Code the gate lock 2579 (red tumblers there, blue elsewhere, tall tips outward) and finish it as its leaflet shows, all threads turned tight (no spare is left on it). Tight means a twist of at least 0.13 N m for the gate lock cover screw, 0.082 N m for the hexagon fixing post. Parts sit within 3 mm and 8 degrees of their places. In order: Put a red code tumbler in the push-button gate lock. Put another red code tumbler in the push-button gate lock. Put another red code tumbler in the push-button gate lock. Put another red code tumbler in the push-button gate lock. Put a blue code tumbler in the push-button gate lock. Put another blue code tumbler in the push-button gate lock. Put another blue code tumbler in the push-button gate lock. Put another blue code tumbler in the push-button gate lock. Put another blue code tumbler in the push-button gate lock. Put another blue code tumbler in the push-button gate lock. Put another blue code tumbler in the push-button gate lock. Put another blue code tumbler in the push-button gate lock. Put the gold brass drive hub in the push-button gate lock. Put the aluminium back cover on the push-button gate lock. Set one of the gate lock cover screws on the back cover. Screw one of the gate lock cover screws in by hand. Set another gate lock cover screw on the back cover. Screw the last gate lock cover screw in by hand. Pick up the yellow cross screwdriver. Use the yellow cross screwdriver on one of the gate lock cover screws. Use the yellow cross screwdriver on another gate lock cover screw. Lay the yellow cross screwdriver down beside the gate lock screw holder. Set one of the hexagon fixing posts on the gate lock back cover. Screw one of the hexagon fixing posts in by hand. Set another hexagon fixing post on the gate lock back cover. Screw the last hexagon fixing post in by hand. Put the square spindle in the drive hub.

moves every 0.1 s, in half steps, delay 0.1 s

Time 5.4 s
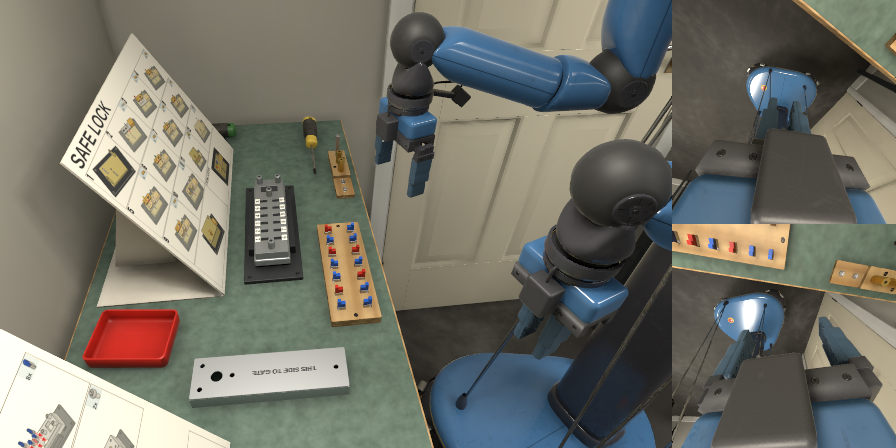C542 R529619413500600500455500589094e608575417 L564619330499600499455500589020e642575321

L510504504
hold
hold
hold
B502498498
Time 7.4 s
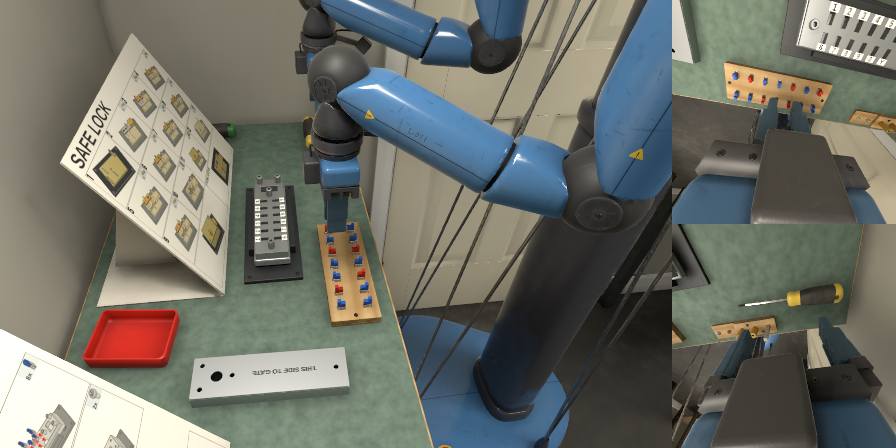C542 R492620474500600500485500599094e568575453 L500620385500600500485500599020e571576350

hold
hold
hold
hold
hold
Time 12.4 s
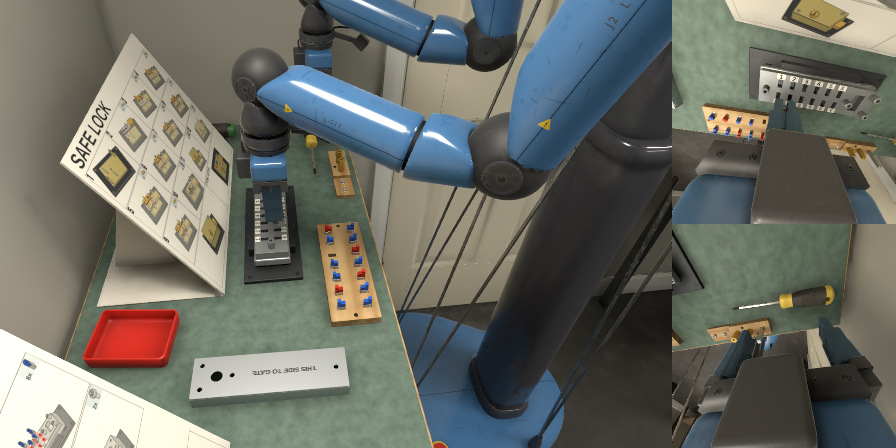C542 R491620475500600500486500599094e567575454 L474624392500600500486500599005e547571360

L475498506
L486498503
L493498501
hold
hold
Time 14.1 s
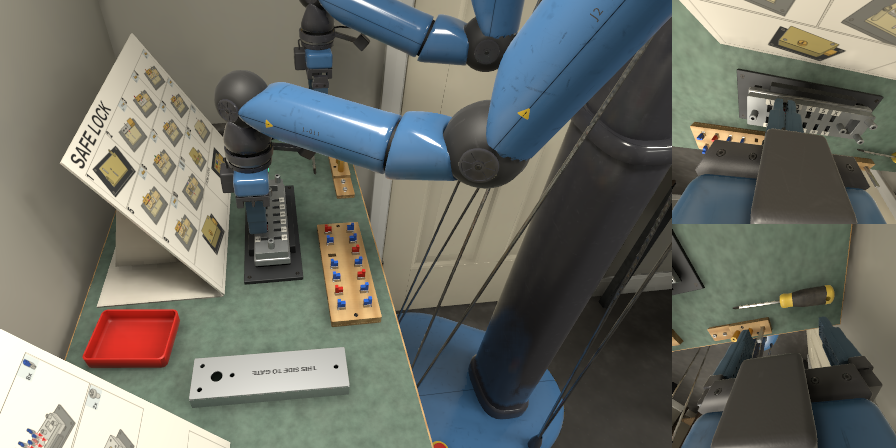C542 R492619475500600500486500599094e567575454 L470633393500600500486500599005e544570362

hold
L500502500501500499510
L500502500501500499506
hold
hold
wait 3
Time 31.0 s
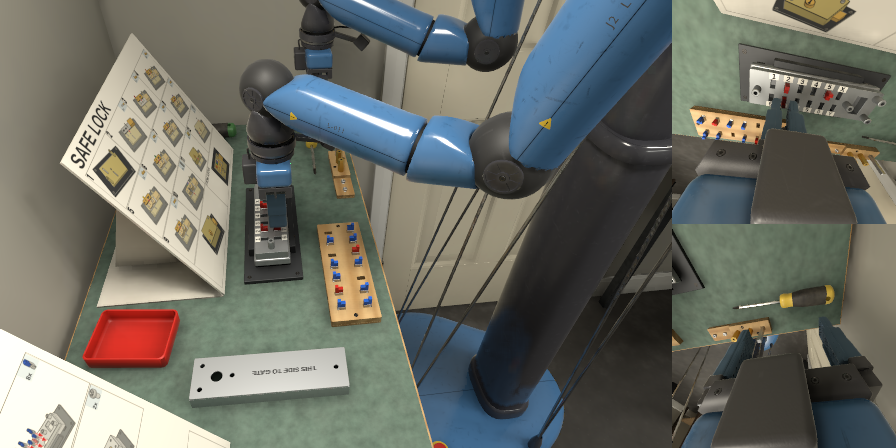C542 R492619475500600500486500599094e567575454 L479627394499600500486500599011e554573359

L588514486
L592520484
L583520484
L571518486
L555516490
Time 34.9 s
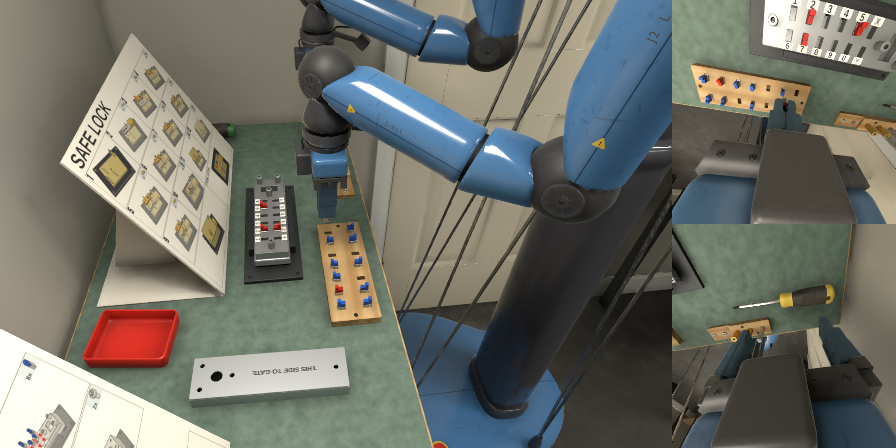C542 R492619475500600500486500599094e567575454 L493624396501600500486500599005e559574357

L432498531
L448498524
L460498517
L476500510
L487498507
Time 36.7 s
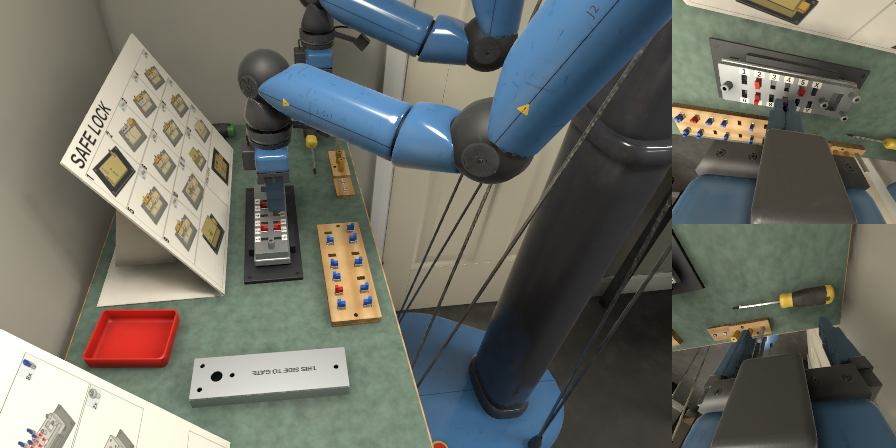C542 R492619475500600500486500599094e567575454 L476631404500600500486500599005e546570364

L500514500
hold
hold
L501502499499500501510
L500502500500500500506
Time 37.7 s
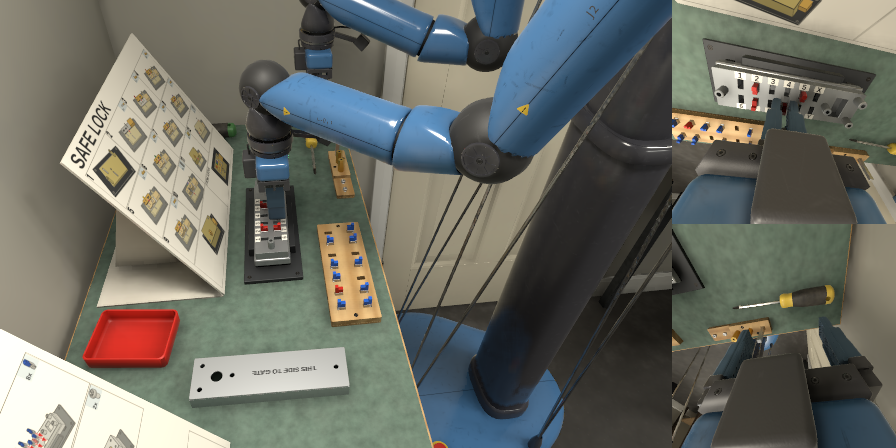C542 R492619475500600500486500599094e567575454 L476633404500600500486500599011e546570364

hold
L501472499
L506452492500500500509
L523470460
L542498426
L552512411
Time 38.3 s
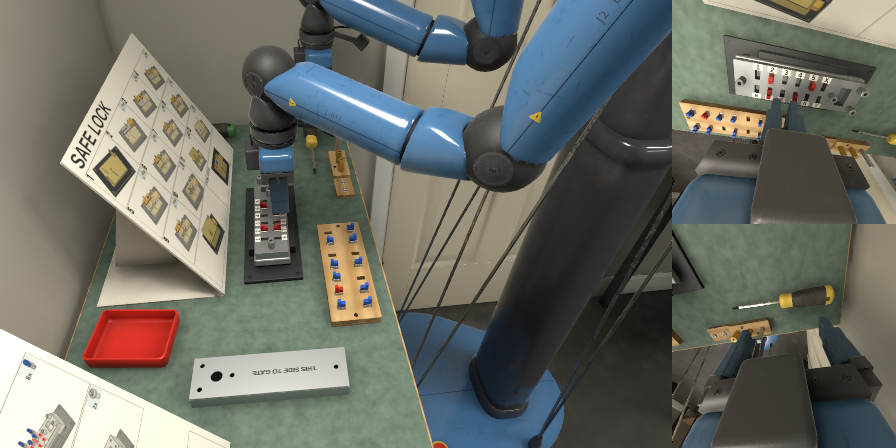C542 R492620475500600500486500599094e567575454 L481627395500600500486500599020e553573359

L555516405
L554516407
L552516411
L550516417
L542514424
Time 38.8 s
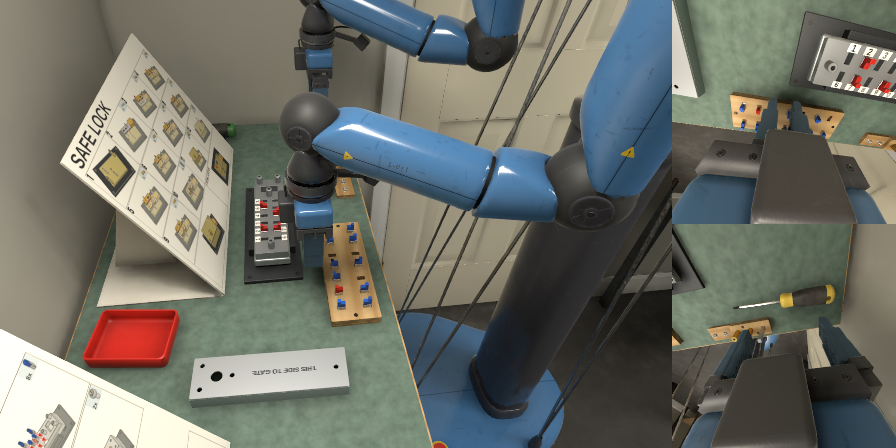C542 R492619475500600500486500599094e567575453 L496631370500600501486499599020e573576349

L534512438
L525508455
L516504473
L508502486
L503502494
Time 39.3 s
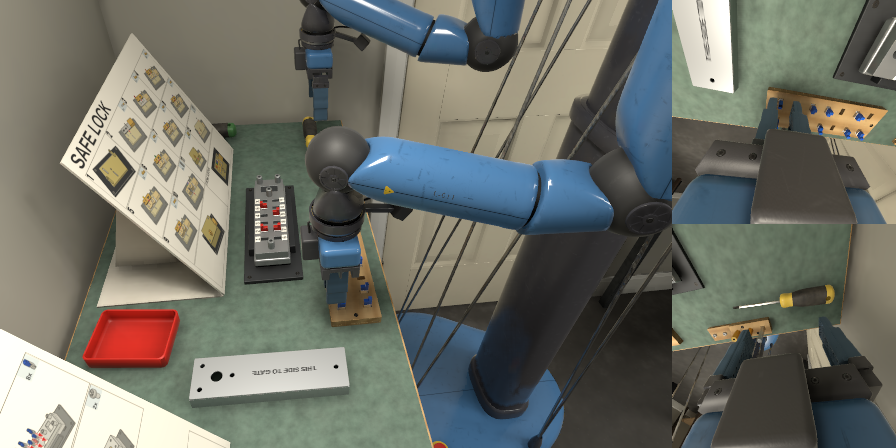C542 R492619475500600500486500599094e567575454 L502633359500600501486500599020e582575348

hold
L500500500
hold
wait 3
L500512500
L501524499499498501500
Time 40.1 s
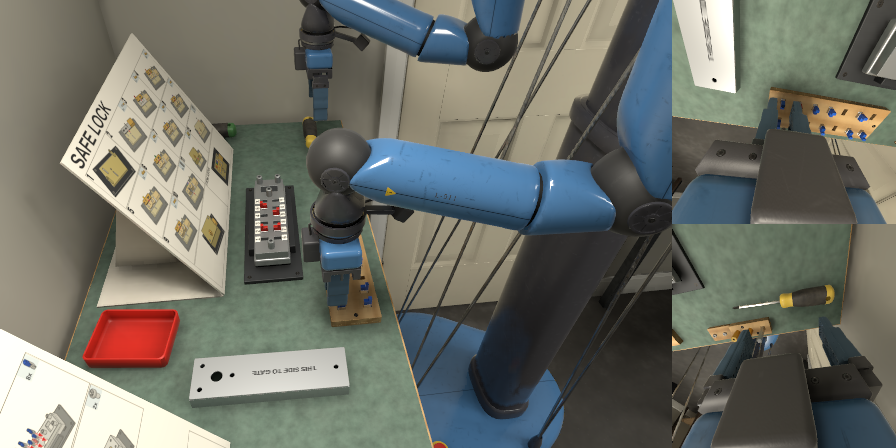C542 R492619475500600500486500599094e567575453 L502634359500600500486500599020e582575348

L501526499
L500522500500500500500
L500512500
hold
hold
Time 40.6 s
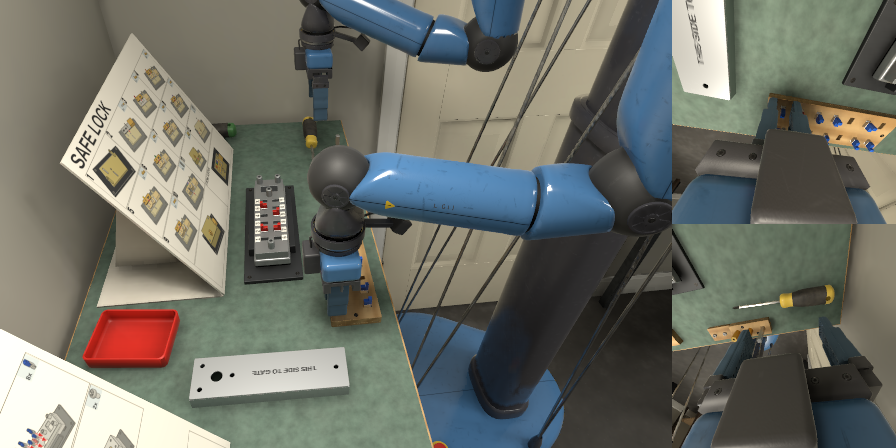C542 R492619475500600500486500599094e567575453 L503639359500600500486500599020e582575348

L500498500500500500480
hold
hold
hold
L500500500
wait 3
L500476500
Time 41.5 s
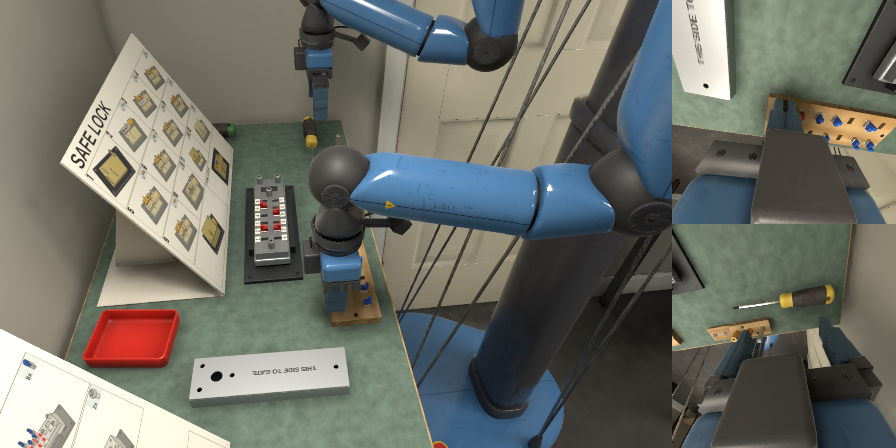C542 R492619475500600500486500599094e567575454 L502639359500600500486500599005e582575348

L499450501
L490434510
L477432523
L452456542
L431484561
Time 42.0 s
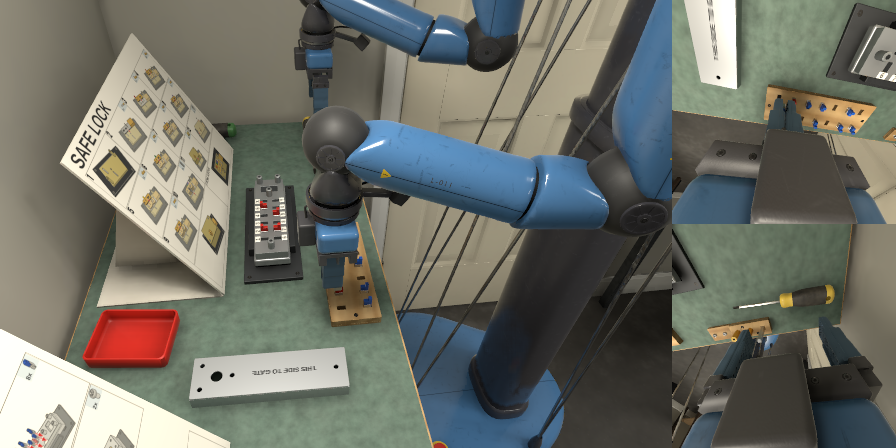C542 R492619475500600500486500599094e567575454 L499625362499600500485500599005e575576349

L422498569
L421500571
L428498566
L439498558
L452498545
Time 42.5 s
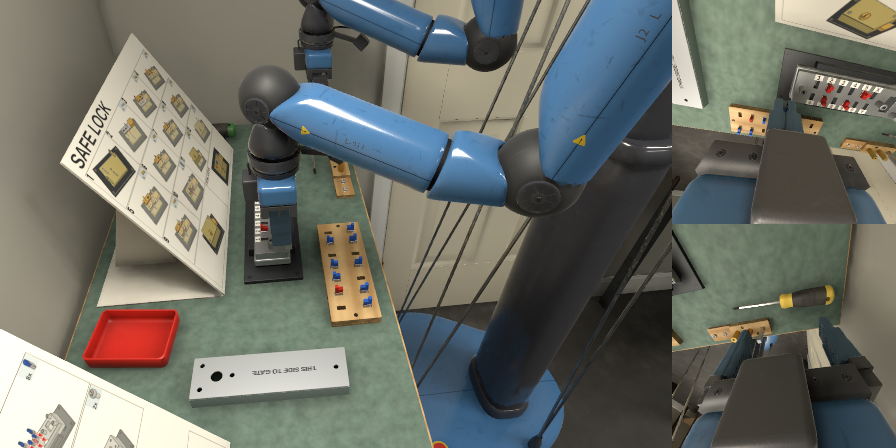C542 R491619475500600500486500599094e567575454 L478624381500600499486501599005e552573357

L463498534
L476500521
L487500510
hold
hold
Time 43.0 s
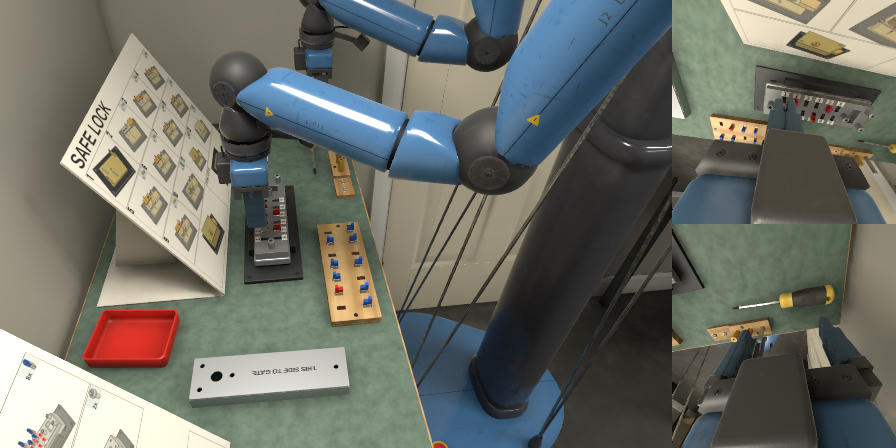C542 R492619475500600500486500599094e567575453 L470624388500600500485500599005e545571360

L501500501
hold
hold
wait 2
L501514499
L501526499
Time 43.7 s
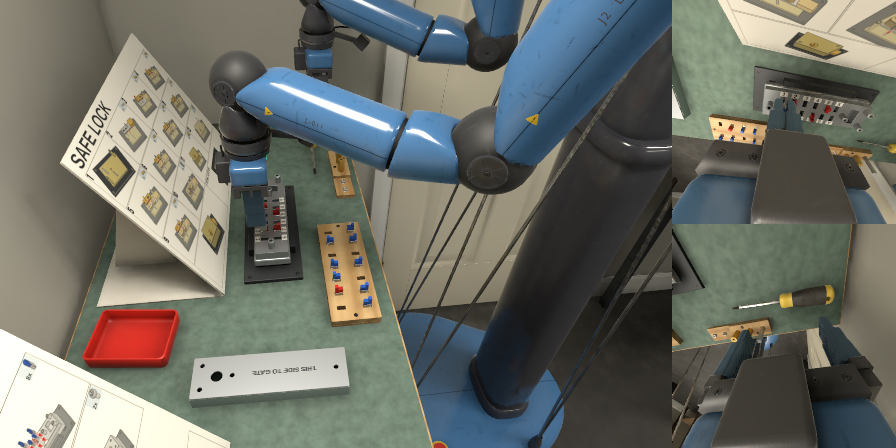C542 R492619475500600500486500599094e567575454 L470624388500600500486500599005e545571360

L500526500
L500522500
L500522500
L500522500
L500514500
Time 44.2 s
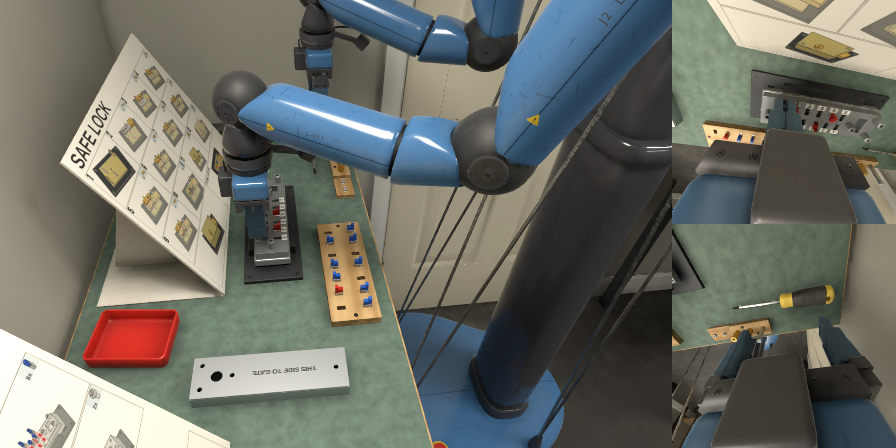C542 R492619475500600500486500599094e567575454 L470632388500600500486500599005e545571360

hold
hold
L501502499500500500510
L501502499500500500506
hold
hold
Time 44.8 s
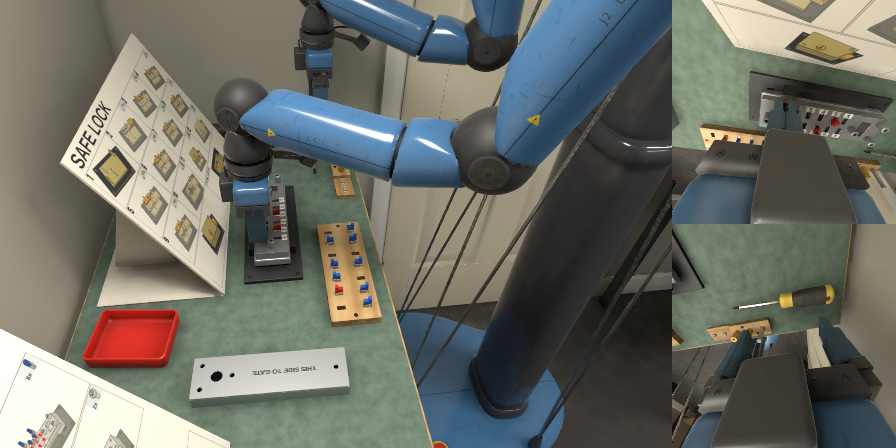C542 R492619475500600500486500599094e567575454 L470633388500600500486500599005e545571360

L500500500
hold
hold
hold
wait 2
L500474500
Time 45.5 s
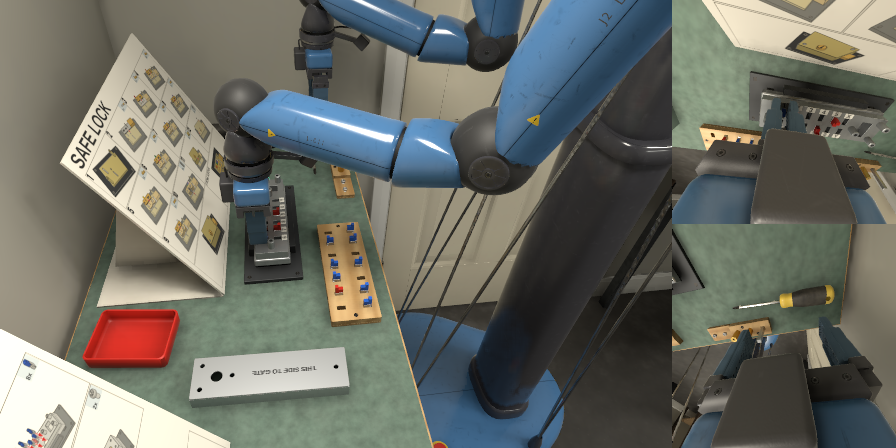C542 R492619475500600500486500599094e567575454 L470633388500600500486500599011e545571360

L506456497500500500509
L534472483
L564500468
L581516459
L583520456
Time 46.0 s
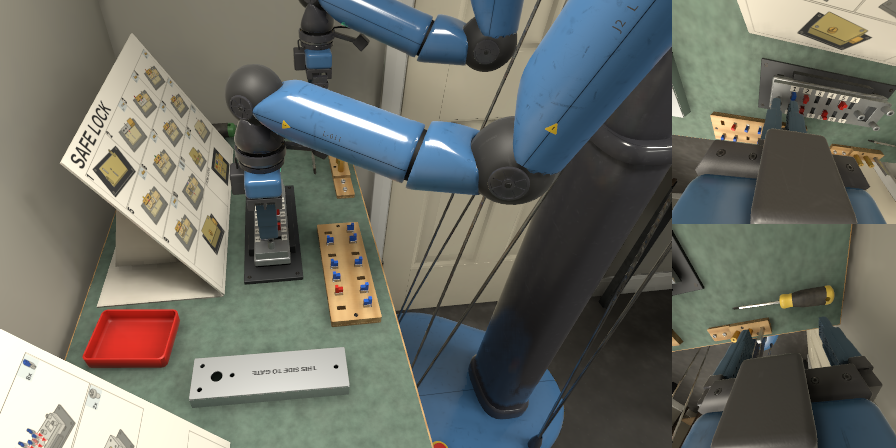C542 R491620475500600500486500599094e567575454 L480628383500600500486500599020e558574355

L575520462
L564518468
L551514475
L538512482
L523508489
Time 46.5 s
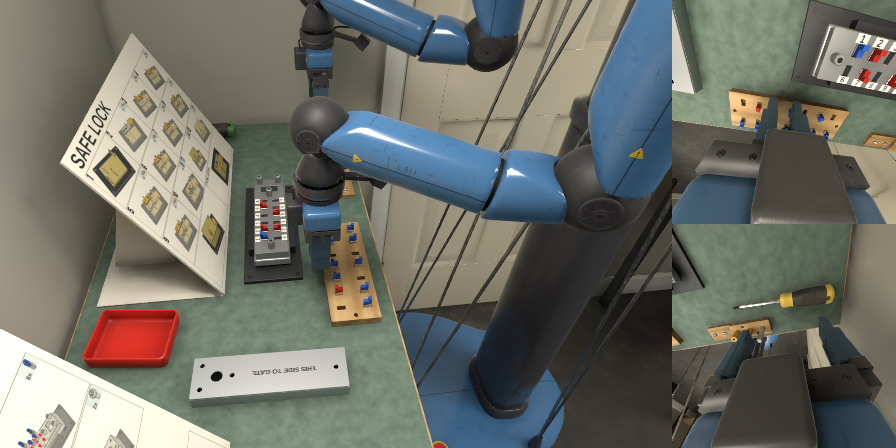C542 R492619475500600500486500599094e567575454 L498633374500600500486500599020e575575349

L513502493
hold
hold
hold
hold
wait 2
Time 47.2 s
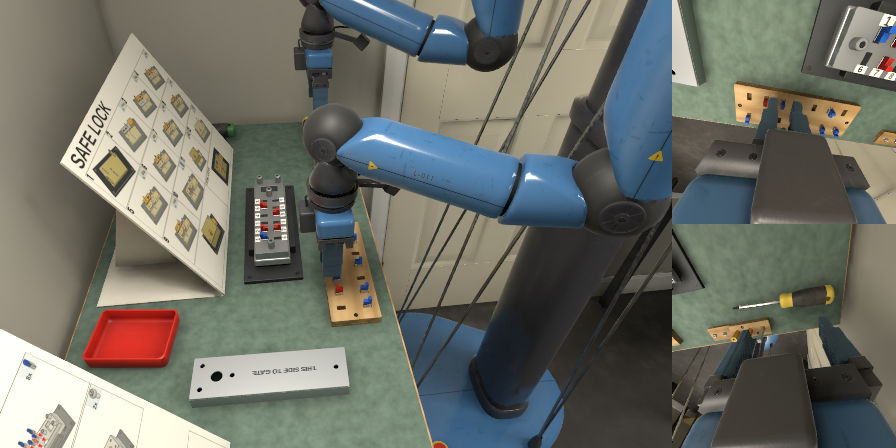C542 R492619475500600500486500599094e567575454 L500633373500600500486500599020e577575348

hold
L500514500
L500526500
L501526499
L501522499
L501512501
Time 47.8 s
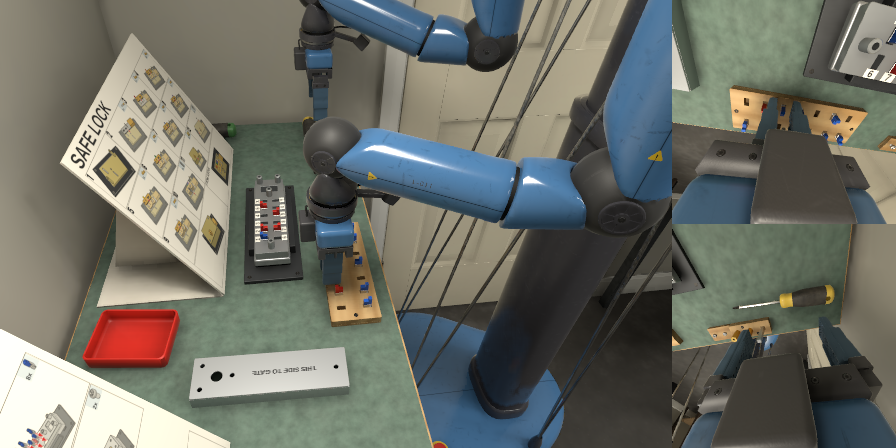C542 R492619475500600500486500599094e567575454 L500639372500600500486500599020e577575348

hold
hold
L500498500500502500480
hold
hold
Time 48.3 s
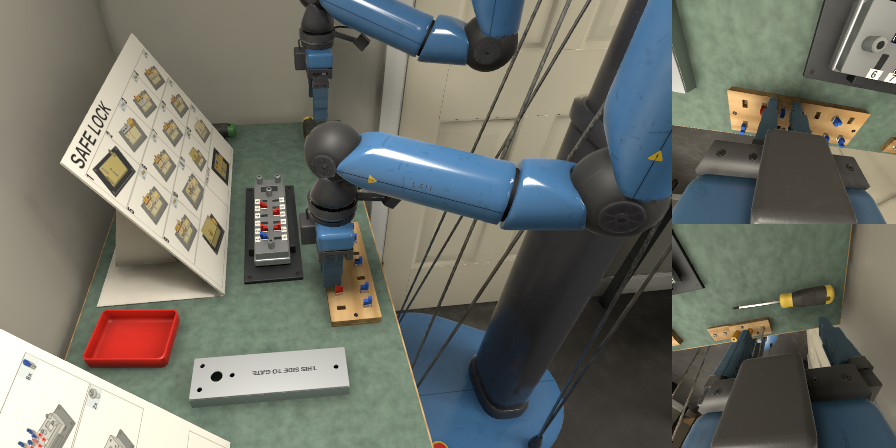C542 R492619475500600500486500599094e567575454 L500639373500600500486500599020e577575348

hold
hold
hold
hold
hold
L501478499
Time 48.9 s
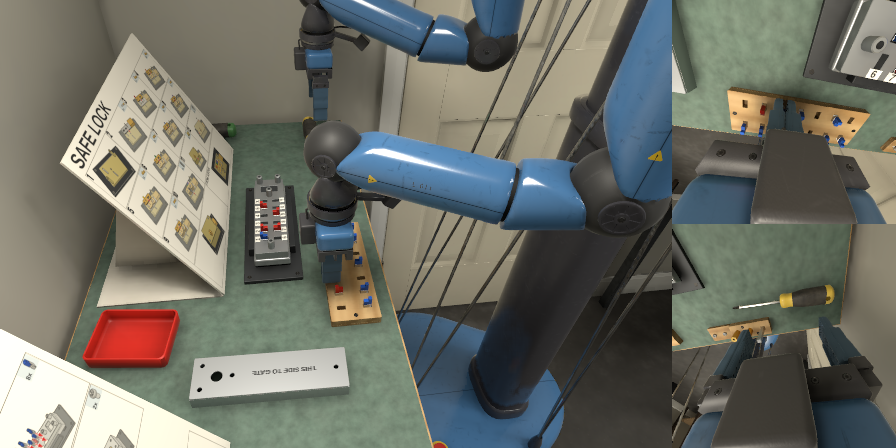C542 R492619475500600500486500599094e567575454 L500639373500600500486500599005e576575348

L500452500
L490436507
L479432518
L455454537
L432482554
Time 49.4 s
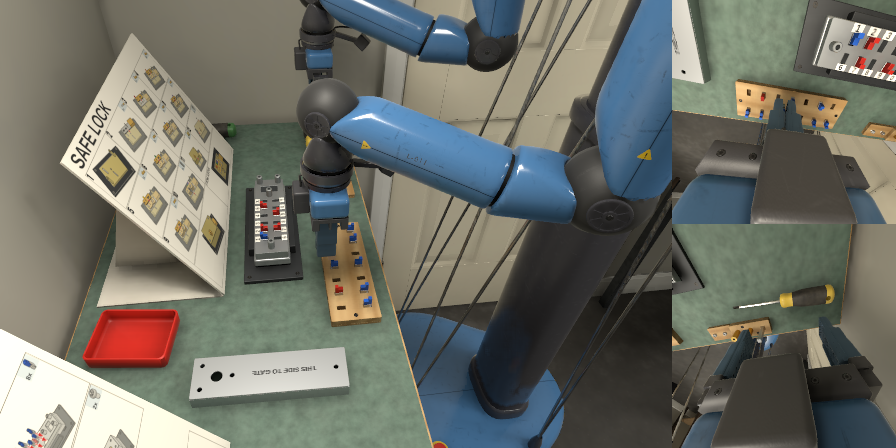C542 R492619475500600500486500599094e567575453 L495625377499600500486500599005e570576350

L421496562
L421500562
L428498558
L439498549
L453498538
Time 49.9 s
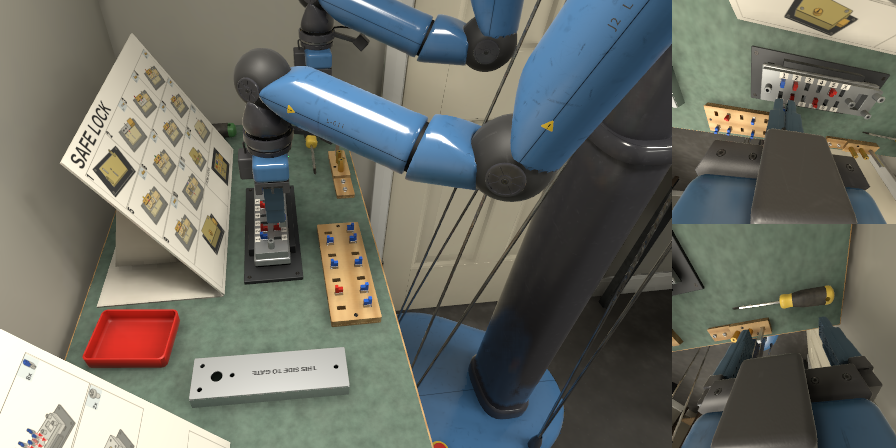C542 R491619475500600500486500599094e567575454 L475624393500600499486501599005e547571361

L465498530
L477498520
L489500508
hold
hold
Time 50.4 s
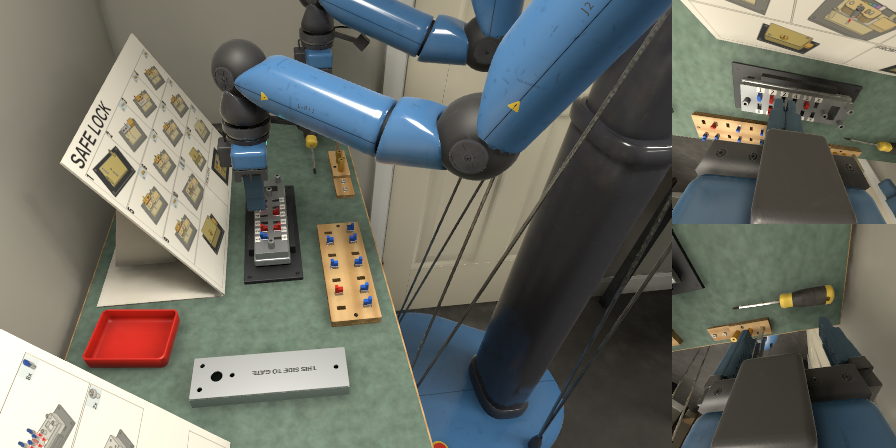C542 R492619475500600500486500599094e567575453 L469624398500600500486500599005e541569364

L500498500
hold
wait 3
L500514500
L500528500
L501528499
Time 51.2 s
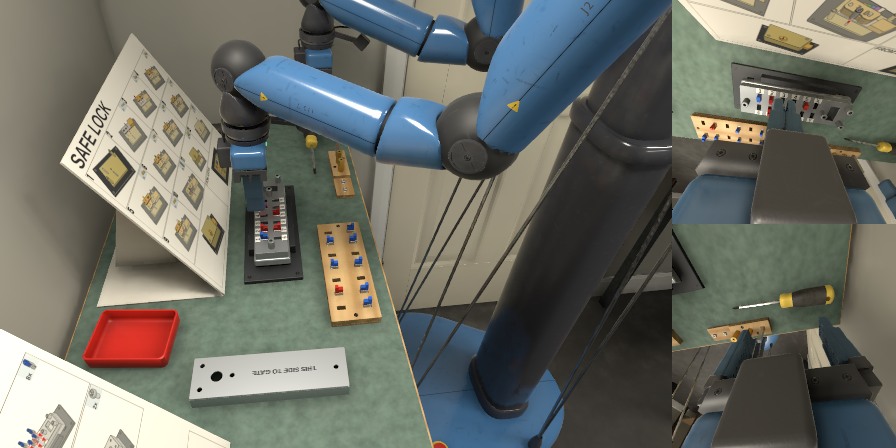C542 R492619475500600500486500599094e567575454 L469626398500600500486500599005e541569364

L500522500
L501522501
L501522501
L501514499
hold
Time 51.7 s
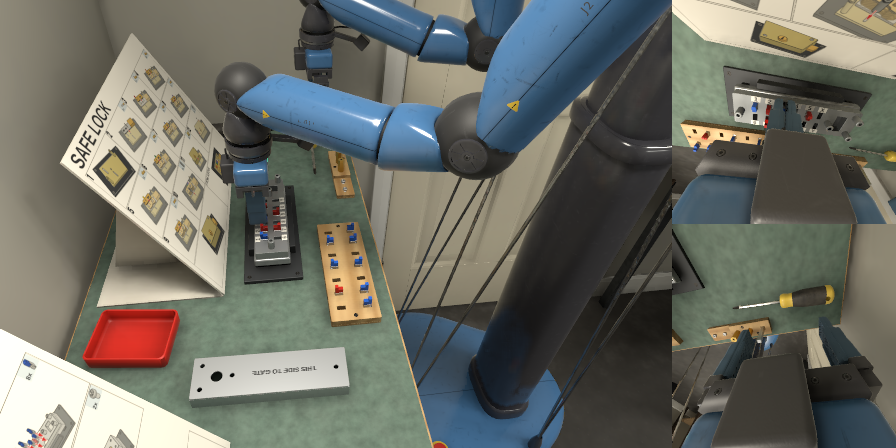C542 R492619475500600500486500599094e567575454 L469633398500600500486500599005e541569364

hold
L501502499500500500510
L501502499500500500506
hold
hold
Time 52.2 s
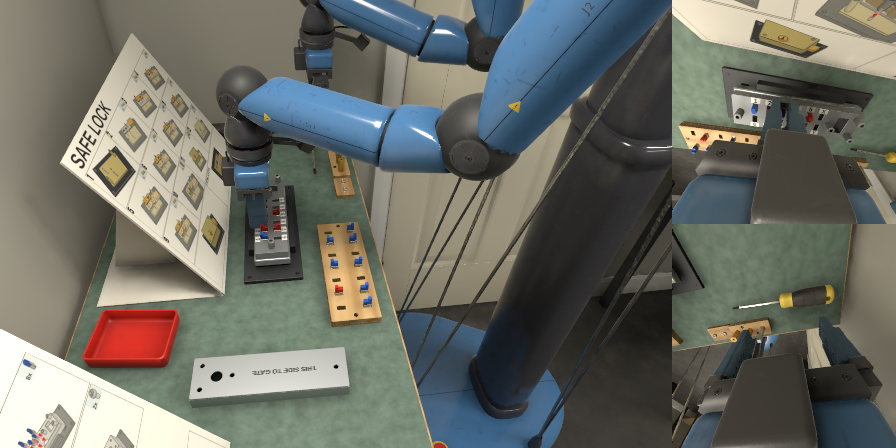C542 R492619475500600500486500599094e567575454 L469633398500600500486500599015e542569364

hold
hold
hold
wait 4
L499498501
hold
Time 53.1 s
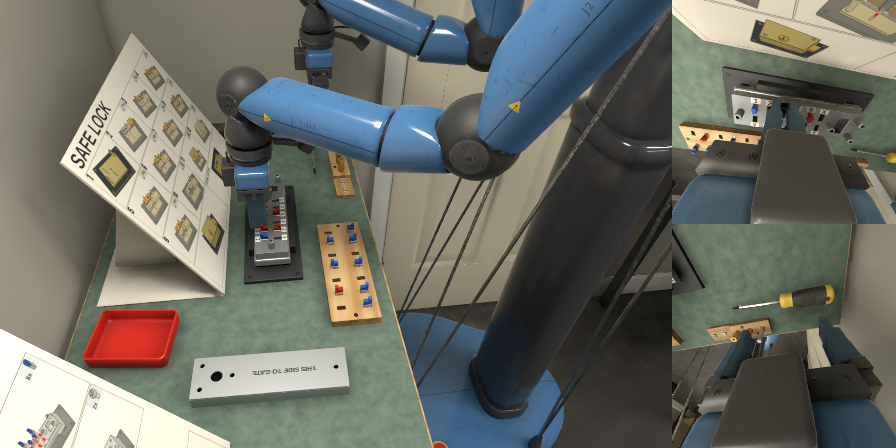C542 R492619475500600500486500599094e567575454 L469633398500600500486500599011e541569364

hold
L500500500
hold
L500496500
L501474499
L507456496500500500509
L534474480
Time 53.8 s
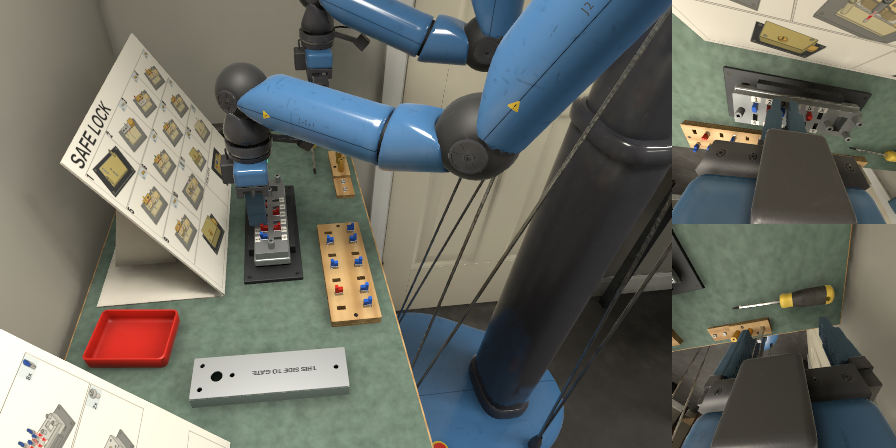C542 R492619475500600500486500599094e567575454 L469629398500600500486500599011e542569364

L564500462
L581516451
L583520451
L576520455
L565518460
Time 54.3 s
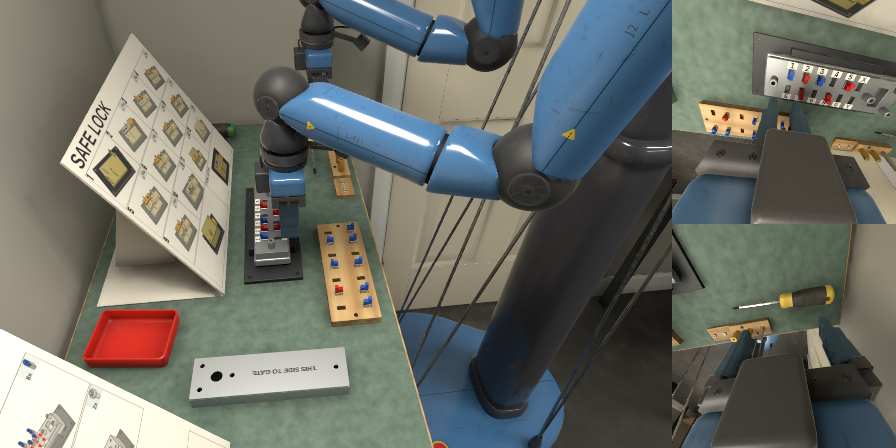C542 R492619475500600500486500599094e567575454 L488630387499600500486500599020e563575354

L552514470
L538512479
L523508486
L511504492
L506500497
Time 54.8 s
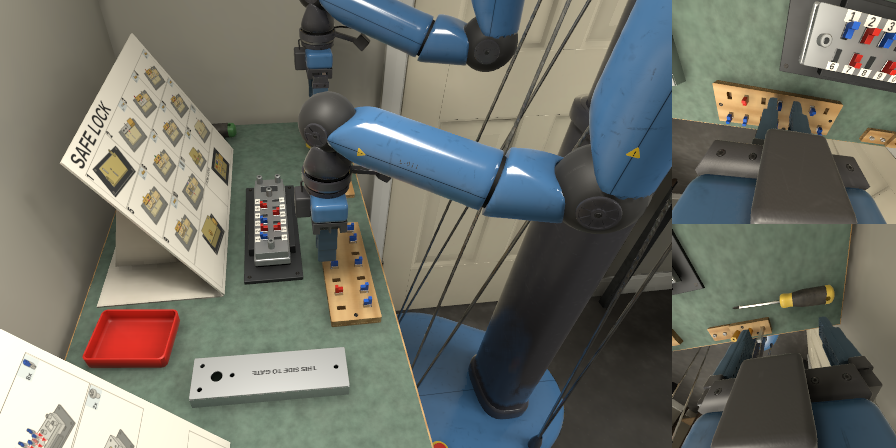C542 R492619475500600500486500599094e567575454 L499634380500600500486500599020e573576349

hold
hold
L500500500
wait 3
L501512499500498500500
L501526499
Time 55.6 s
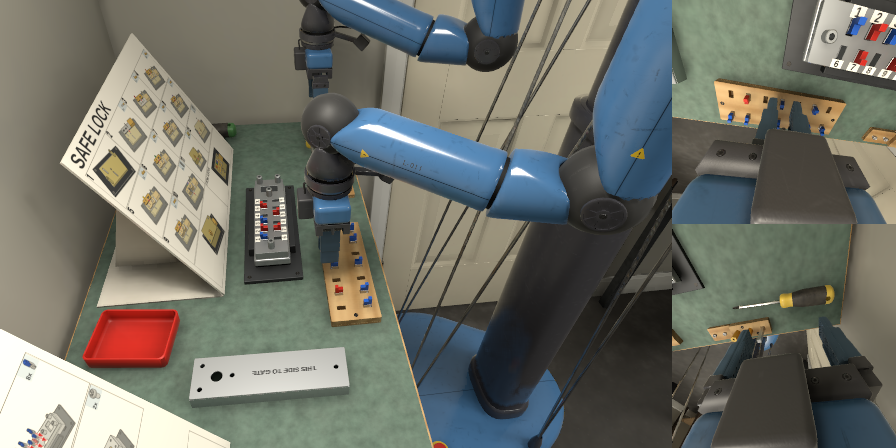C542 R492619475500600500486500599094e567575454 L499634380500600500486500599020e573576349

L501526499
L500520500
L500512500
hold
hold
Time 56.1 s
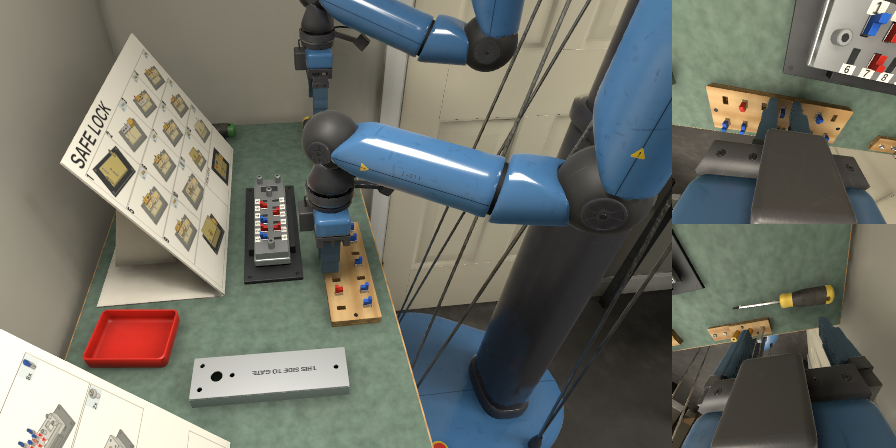C542 R492619475500600500486500599094e567575454 L499640380500600500485500599020e573576349

L500498500501500499480
hold
hold
hold
hold
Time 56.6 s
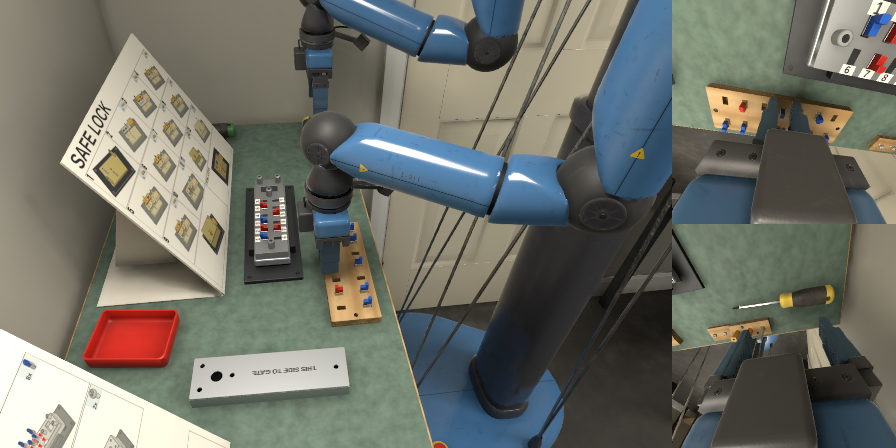C542 R492619475500600500486500599094e567575454 L499639379500600501486500599007e573576349

hold
hold
hold
L500478500
L500454500
L494436506
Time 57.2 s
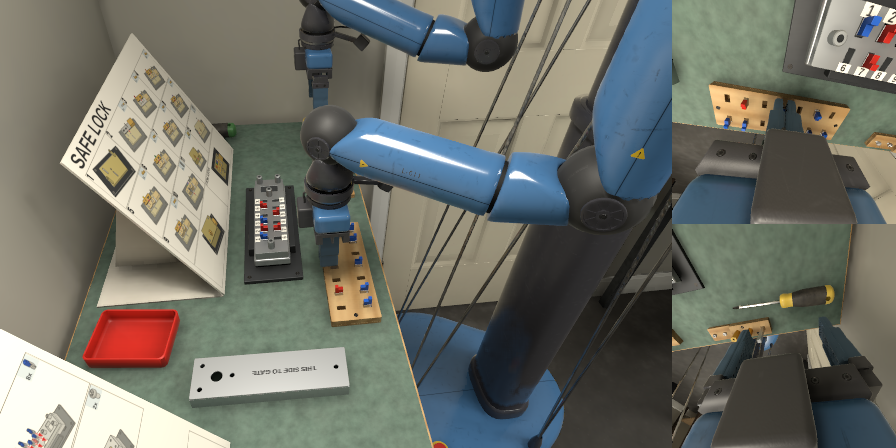C542 R492619475500600500486500599094e567575454 L499634380500600501486499599005e573576349

L480432514
L455454534
L432482551
L421496557
L419498558
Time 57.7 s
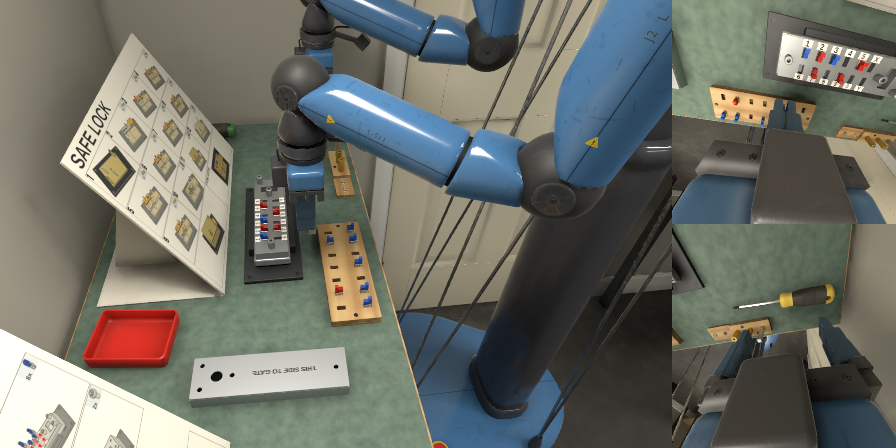C542 R492619475500600500486500599094e567575453 L485624390501600500485500599005e557574356

L429498554
L439498547
L452498537
L465498527
L479498516
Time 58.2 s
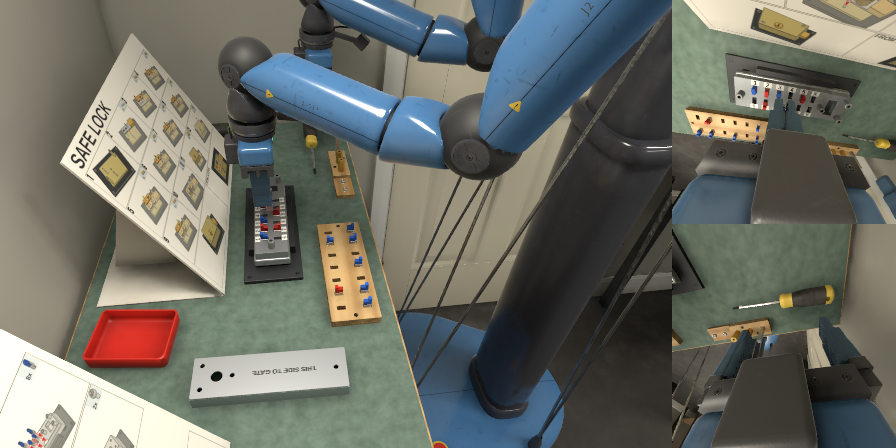C542 R492619475500600500486500599094e567575454 L470624401501600500485500599005e541568365

L487500507
L494500503
hold
hold
hold
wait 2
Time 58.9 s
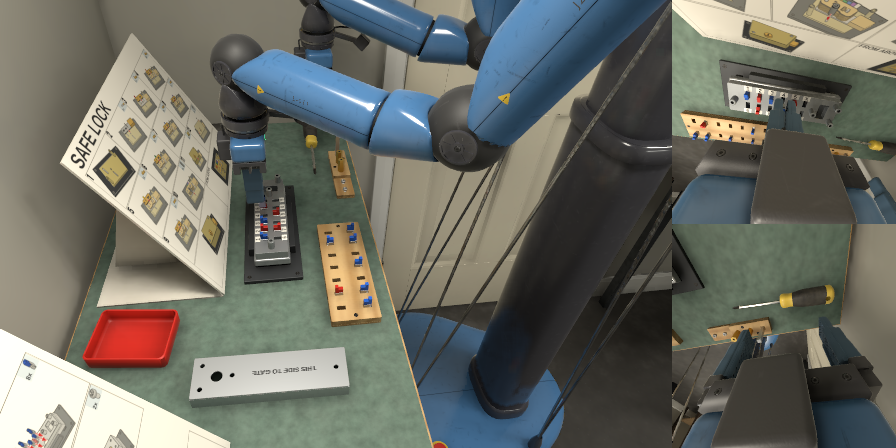C542 R492619475500600500486500599094e567575453 L468624403500600501486500599005e539568366

hold
L500514500
L500528500499502501500
L500526500
L503520500500500500500
L501522501
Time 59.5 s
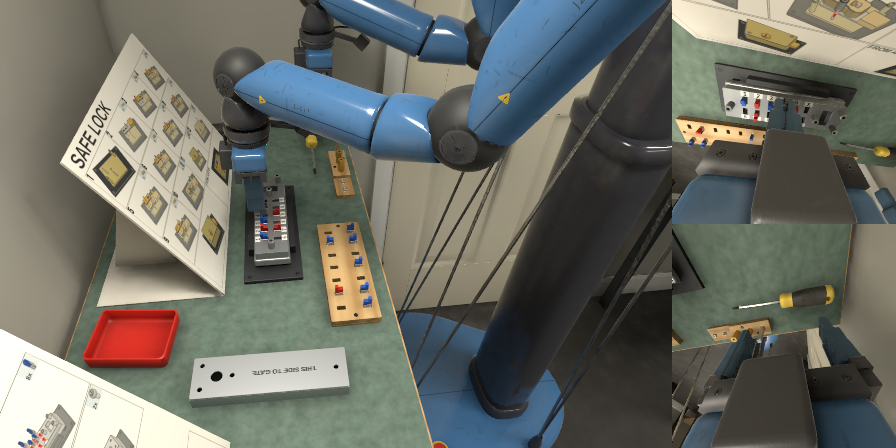C542 R492619475500600500486500599094e567575454 L468630403500600500486500599005e539568366

L500524500
L500514500
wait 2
L500502500500500500510
L500502500500500500506
hold
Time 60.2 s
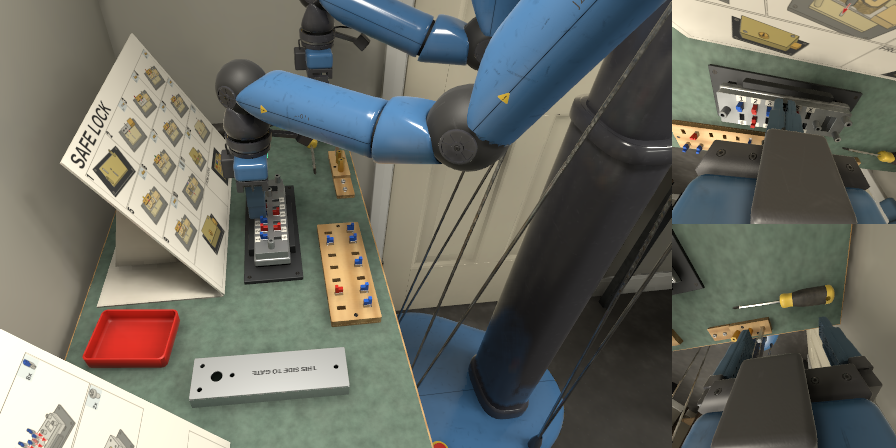C542 R492619475500600500486500599094e567575453 L468633403500600500486500599005e539568366

hold
hold
hold
hold
hold
L500476500
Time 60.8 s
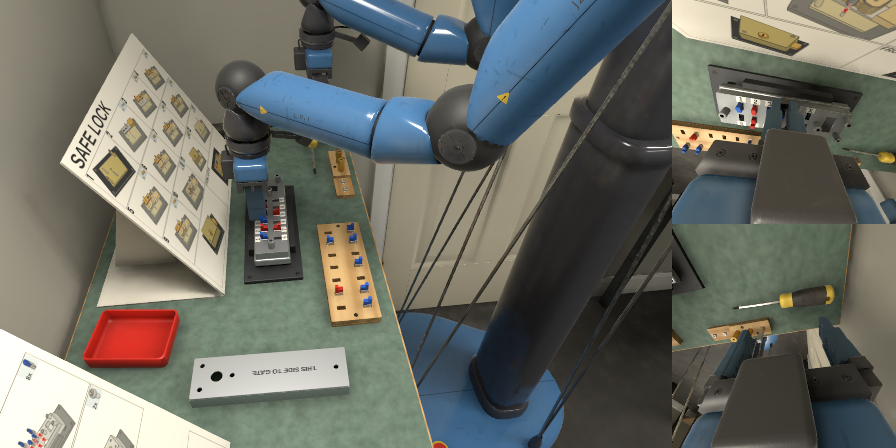C542 R492619475500600500486500599094e567575454 L468633403500600500486500599011e539568366

L506456497500500500509
L533470490
L561498482
L579514475
L583520473
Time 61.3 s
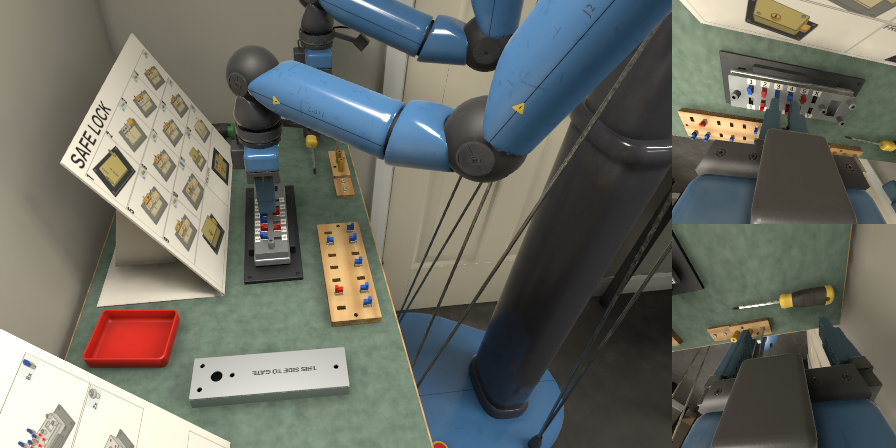C542 R492620475500600500486500599094e567575454 L477628400500600500486500599020e550572361

L575520476
L562518480
L550514484
L537510489
L521506493
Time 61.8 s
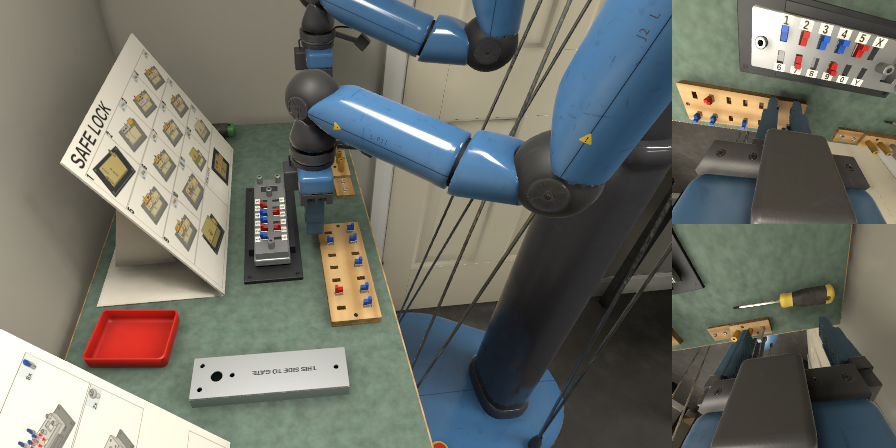C542 R492619475500600500486500599094e567575454 L495633394500600500486500599020e565575354

L510504496
L504502499
hold
hold
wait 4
L503512500
